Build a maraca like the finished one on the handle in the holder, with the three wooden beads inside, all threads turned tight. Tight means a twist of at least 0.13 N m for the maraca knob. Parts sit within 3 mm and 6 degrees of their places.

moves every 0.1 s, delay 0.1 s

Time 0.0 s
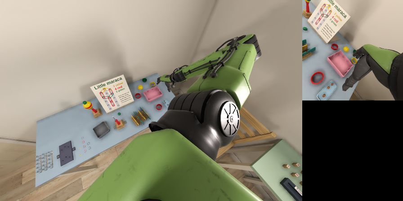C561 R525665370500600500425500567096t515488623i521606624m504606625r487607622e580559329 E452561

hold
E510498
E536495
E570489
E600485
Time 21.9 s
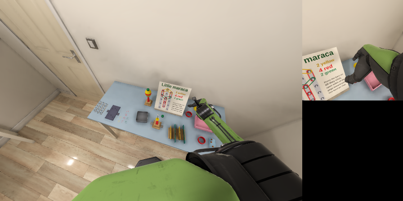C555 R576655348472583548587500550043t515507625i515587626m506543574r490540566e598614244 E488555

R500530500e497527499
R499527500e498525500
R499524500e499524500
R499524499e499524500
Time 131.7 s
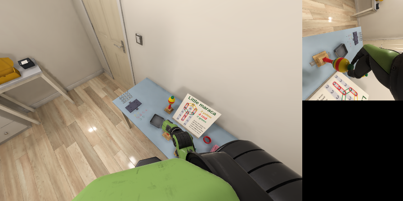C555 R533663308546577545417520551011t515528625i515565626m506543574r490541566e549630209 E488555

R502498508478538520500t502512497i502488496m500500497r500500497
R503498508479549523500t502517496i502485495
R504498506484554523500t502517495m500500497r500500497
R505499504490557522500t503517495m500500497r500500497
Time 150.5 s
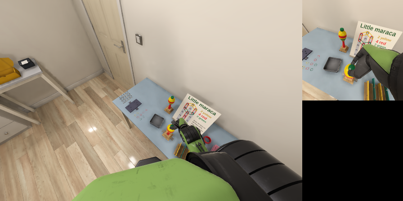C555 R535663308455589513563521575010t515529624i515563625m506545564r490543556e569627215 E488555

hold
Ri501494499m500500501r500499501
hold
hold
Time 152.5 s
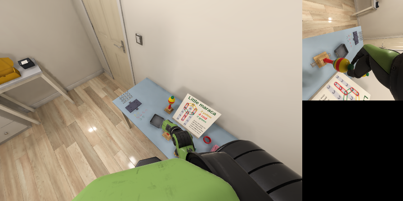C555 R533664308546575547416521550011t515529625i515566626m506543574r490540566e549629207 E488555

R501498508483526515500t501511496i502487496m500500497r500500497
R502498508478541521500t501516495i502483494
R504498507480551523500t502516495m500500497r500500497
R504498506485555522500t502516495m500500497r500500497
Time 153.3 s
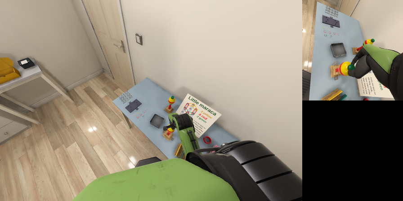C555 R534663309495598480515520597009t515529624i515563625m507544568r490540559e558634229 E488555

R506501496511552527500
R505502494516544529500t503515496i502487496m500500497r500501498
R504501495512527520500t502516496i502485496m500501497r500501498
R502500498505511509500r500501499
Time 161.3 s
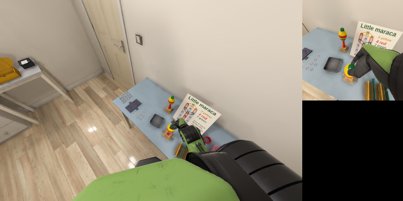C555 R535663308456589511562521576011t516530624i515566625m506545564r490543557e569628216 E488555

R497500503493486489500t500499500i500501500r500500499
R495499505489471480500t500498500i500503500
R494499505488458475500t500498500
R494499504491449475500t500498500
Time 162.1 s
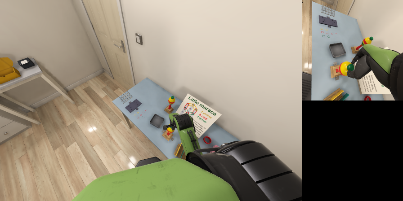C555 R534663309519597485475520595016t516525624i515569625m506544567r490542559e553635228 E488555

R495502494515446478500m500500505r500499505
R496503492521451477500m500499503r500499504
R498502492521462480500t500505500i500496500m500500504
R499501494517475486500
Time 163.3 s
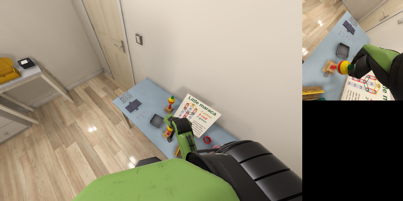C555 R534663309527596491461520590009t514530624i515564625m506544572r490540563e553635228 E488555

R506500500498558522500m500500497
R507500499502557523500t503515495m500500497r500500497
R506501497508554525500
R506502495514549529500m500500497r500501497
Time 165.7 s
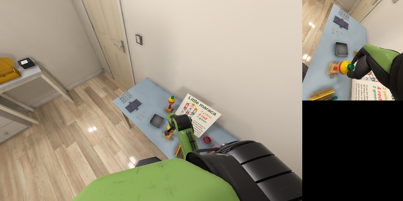C555 R534664309533594497450520584017t515524625i515569625m507544569r490540562e551634223 E488555

R497502492522455478500t500505500i500496500m499500504
R498502493520469483500t500506500r500500502
R499501496514483490500i500495500m500500501r500500501
R499501500503497498500t500505500i500495500
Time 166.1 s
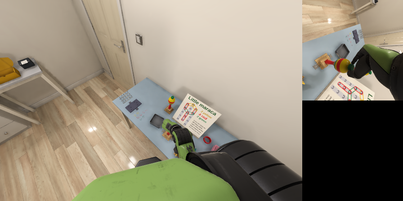C555 R533664308546577544417520552012t515528625i515567625m506544574r490540566e549629207 E488555

R500500504492509505500t500503499i500497499
R502498508482526514500t500509497i501492497m500500498r500500498
R502498508477541521500t501515495i502486495m500500497r500500497
R503498508480551523500t502516495i502486496m500500497r500500497
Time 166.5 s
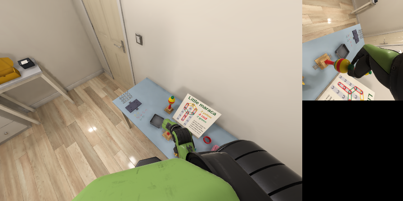C555 R534664309541590515433519571010t514530624i515564625m507544573r490540564e550634219 E488555

R504498506485555523500t503516495m500500497r500500497
R506498503491557522500m500500497r500500497
R506499501496558521500t503515496m500500497r500500497
R507500500500557522500m500500497r500500497
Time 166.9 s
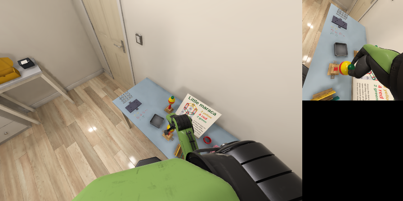C555 R534664309506598480497520598009t515531624i515565625m507544569r490540561e556635229 E488555

R506501498505556524500t502513496i502487496m500500497r500501497
R506502496511552527500t502514496i502486496m500500497
R506502494515544529500m500500497r500501498
R504501495512527520500m500500497r500501498
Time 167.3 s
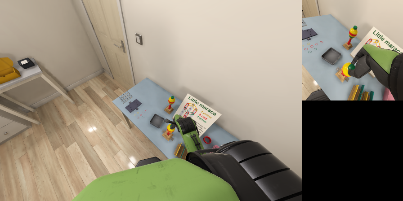C555 R535664309462592504557520580009t515530624i515564625m507544565r490541557e566630218 E488555

Rm500501498
R500500501501502502500
Rt503510497i502491497r500501499
Rt502506499i501495499
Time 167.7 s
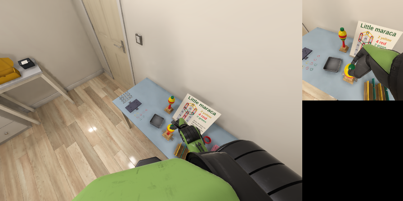C555 R535664308456589512563521575010t515530624i515564625m507545563r490542556e569627215 E488555

Rr500501501
R500500500m500500501
hold
R499500501499499499500t501503499i500496499
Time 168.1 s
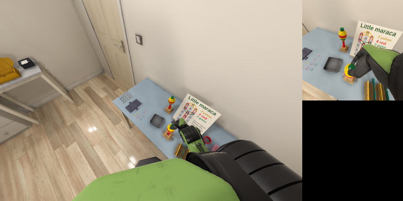C555 R535664308456589512563521575010t515530624i515565625m507545564r490543557e569627215 E488555

R499500501497496496500t500501500i500499500m500500499r500500499
R498500502493487489500t500499500i500501500
R496499504489473481500t500498500i500503500
R494499505488460476500t500497500i500504500
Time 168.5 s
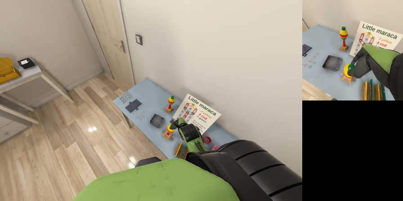C555 R535664309465593501555520581012t516528625i515566625m507545563r490543556e564631222 E488555

R493499505490450475500
R493500502495445476500t500497500i500501500m500499502r500499502
R494500499500443478500m500499506r500499505
R494500496505442478500m500498507r500497506
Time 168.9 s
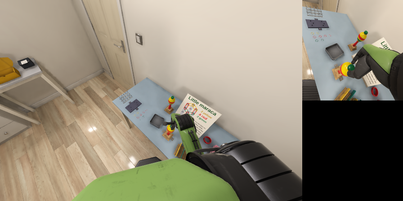C555 R534664309513597482486520597017t515525625i515569625m507544565r490542558e555635229 E488555

R494501494509443478500m499500506r500498506
R495502493514446478500m499500505r500499505
R497503493520450477500m500500502
R498502493522460479500t500506500i500495500m500500503r500500502
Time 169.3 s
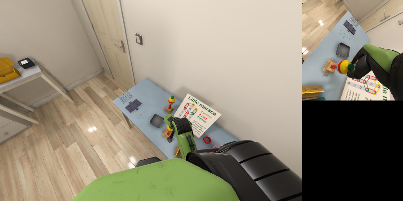C555 R534664308544587523427519566017t515524625i515570625m506543572r490540565e550633216 E488555

R499502494518474485500
Ri500495500r500500501
R499500501498502501500t499500500i500499500
R500499505488516509500t500506498i501493498m500501500r500500499
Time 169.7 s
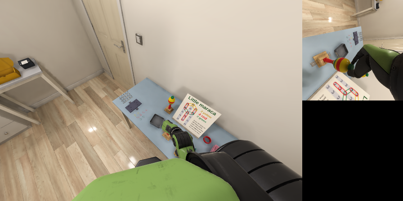C555 R533664308546577544417520552011t515528625i515566626m506543574r490540566e549629208 E488555

R502498508480532517500t501512496i502488496m500500497r500500497
R503497508478545522500t502517495i502485495
R504497507482553523500m500500497r500500497
R504498505487556522500m500500497r500500497
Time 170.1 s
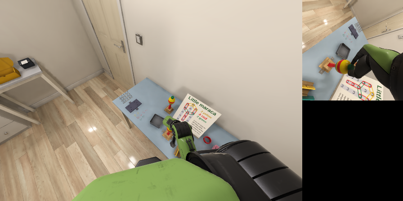C555 R534664308532595497451520585009t514530624i516564625m506543571r490540563e552635225 E488555

R505499503493557522500m500500497
R506499501498557522500m500500497r500500497
R507500499502557523500
R506501497507555525500t503515495m500500497r500501497
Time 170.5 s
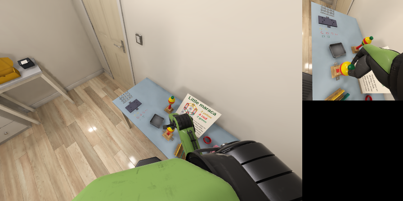C555 R534664309490598482522520595009t514530624i515564625m506543567r490540559e559634228 E488555

R506502495513550529500
R506501494514538526500m500500497r500501498
R504500496509520515500
hold
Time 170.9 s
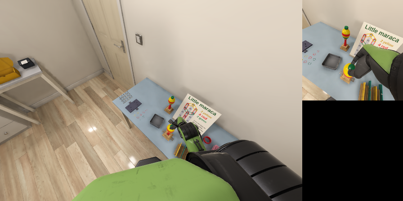C555 R535664308457590510561521576009t515530624i515564625m506543564r490541557e568628216 E488555

Rt502510498i501491498m500501499r500501499
R499500501500500500500t502506499i500495499
hold
Rm500500501r500500501
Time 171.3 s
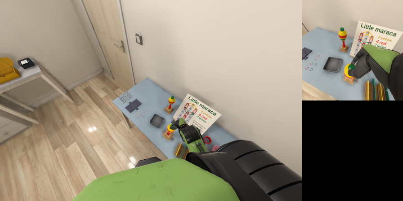C555 R535664308456589512563521575010t515530624i515565625m506544563r490542556e569627215 E488555

hold
R499500500499498498500t501503499i501497499
R498500501496495495500t500499500i500501500m500500499r500500499
R497500503492485488500t500498500i500502500
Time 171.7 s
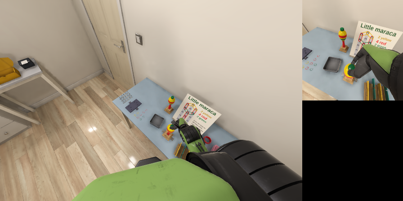C555 R535664308458590509561521577011t515529624i515565625m507544564r490542557e568628216 E488555

R495499505488470480500t500497500i500503500
R494499505489457475500t500497500i500503500
R493499504492449475500t500497500m500500501r500500501
R494500501496444477500m500499505r500499505
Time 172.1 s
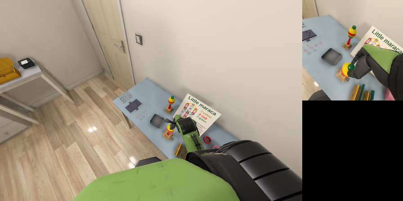C555 R534664309492598482519520596016t515525624i515569625m507544563r490542556e559634228 E488555

R493500498500443478500m500500506
R494500496505443478500m500500506r500499505
R495501494510443478500m500500506r500499505
R496502493516446478500m500500505r500499505
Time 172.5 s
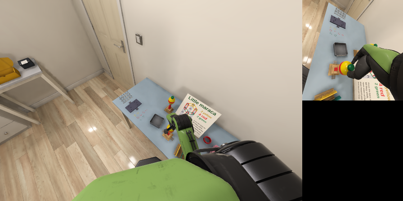C555 R534664309530595493456520588017t515524624i515569625m507544570r490541562e551635225 E488555

R497503492521451477500t500501500
R498502493521463481500t500505500i500496500
R499501495517477487500
R499500499507492495500t500504500i500496500
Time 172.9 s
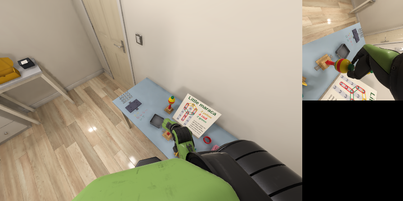C555 R533664308546578541418520553014t515527624i515568625m507544574r490540566e549629207 E488555

R500500502496504502500t500504500i500496500
R501499506486519511500t500502499i500497499
R502498508479535519500t500508498i501492498m500500499r500500498
R503498508478547523500t502514496i502487496m500500497r500500497
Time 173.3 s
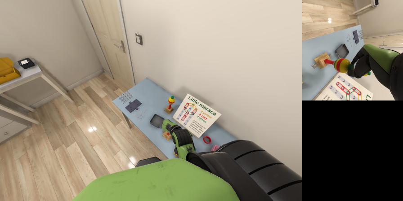C555 R534664308545585528424519562011t515529624i515565625m507544574r490540566e550633217 E488555

R504498507482553523500t503516495i502487496
R505499505489556522500t503516495i502486496m500500497r500500497
R506499502494558522500m500500497r500500497
R506500500499558522500m500500497
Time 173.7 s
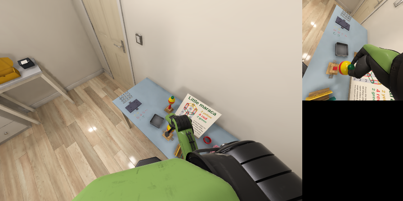C555 R534664309516597483480520596009t515530624i515564625m507544570r490540562e555635229 E488555

R507500498503557523500m500500497r500500497
R506501497508553526500
R506502495514548529500m500500497r500501497
R505502495514534524500t503513496i502487496m500500497
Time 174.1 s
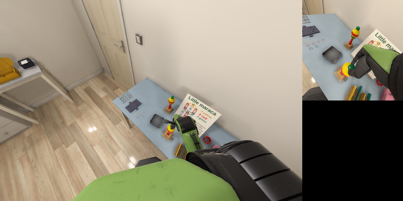C555 R535664309465594500553519583009t515531624i515564625m507544566r490541558e565630220 E488555

R503501496508517513500t503514496i502486496m500500497
R500500500502505504500m500501498r500501499
R499500502
Rt501509498i501491498r499501499
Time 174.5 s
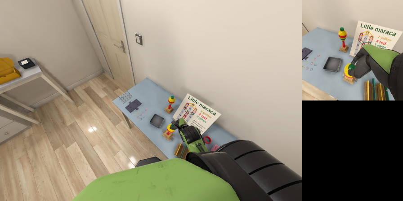C555 R535664308455589512563521575009t515530624i515564625m507545563r490542557e569628215 E488555

Rt501506499i500495499
Rr500501500
Rt501505499i501495499m500500501
R499500501498497497500t500502499i500498499m500500501
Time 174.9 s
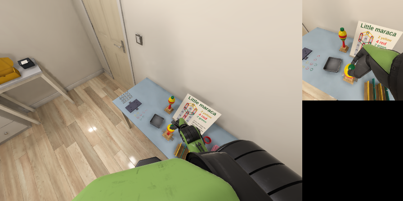C555 R535664309456589512562521575010t515530624i515565625m507545563r490543556e569628215 E488555

R498500502495493493500t500499500i500501500m500500499r500499500
R496500503491481485500t500498500i500502500m500500499
R495499504488466478500t500497500i500503500
R494499505489454475500i500503500
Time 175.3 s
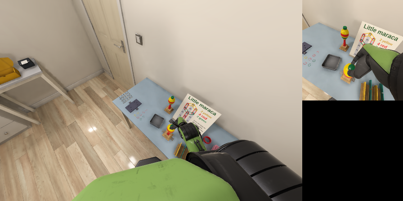C555 R535664309468595497550520584013t515528624i515567625m507545563r490542556e562632224 E488555

R493499503493447476500t500498500
R493500500498443477500m500499505r500499504
R494500497502442478500t500499500m500499506r500499505
R495501496507443478500t500499500m499500507r500499505
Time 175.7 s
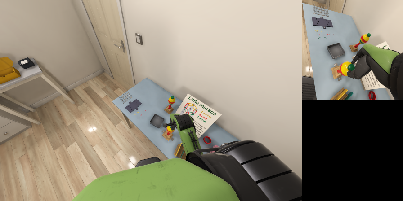C555 R534664309518597484476520595016t515525624i515569625m507544567r490541559e554635228 E488555

R495501494511444478500m499500506r500499506
R496502493517448477500m500500502
R497503492522454478500t500503500i500497500m500500504r500500504
R498502493520467482500t500505500i500495500
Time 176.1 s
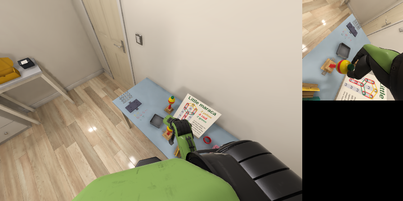C555 R534664308545584530423520561016t515525624i515569625m506544572r490540565e550632213 E488555

R499501495514481489500i500495500
R499500500504496498500t500504500i500495500
R500500504493508505500t499500500i500499500
R501499507483524514500t501506498i501494498m500500499r500500499
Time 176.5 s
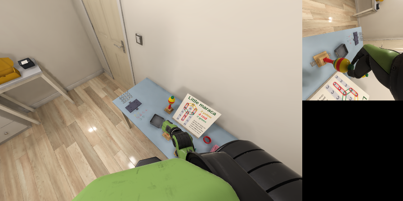C555 R533664308546579541418520553011t515528625i515565626m506544574r490540566e549630209 E488555

R502498508478539520500t502512496i502488496m500500497r500500497
R504497508479550523500t502516495i502485495
R504498506484554523500m500500497r500500497
R505499504491557522500t502515496m500500497r500500497
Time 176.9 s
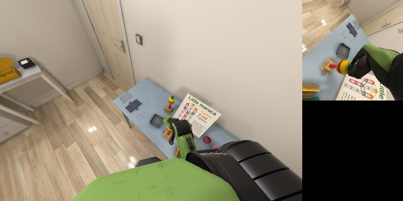C555 R534664309533595497451520585009t515530624i515564625m506544572r490540564e552635226 E488555

R506499502495558522500t503515496m500500497r500500497
R507500500500558522500m500500497r500500497
R507500498504556524500
R506501496511552527500m500500497r500501497
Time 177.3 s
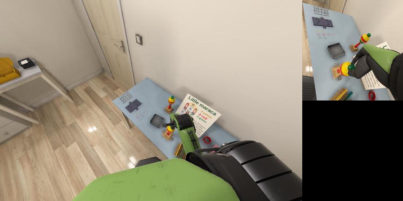C555 R534664309490598482522520595009t515530624i515564625m506544568r490540560e560634227 E488555

R506502494515545529500
R505501495512529521500m500500497r500501498
R502501498505512510500
R500500501t502512497i502489497m500501498r500501499
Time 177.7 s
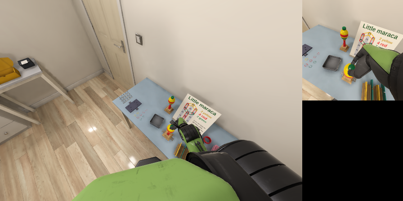C555 R535664309456589512562521575009t515530624i515564625m507544564r490542557e568628216 E488555

Rt501507498i501494498m500501498r500501499
Rt501506499i500495499m500501499
hold
Rm500500501r500500501
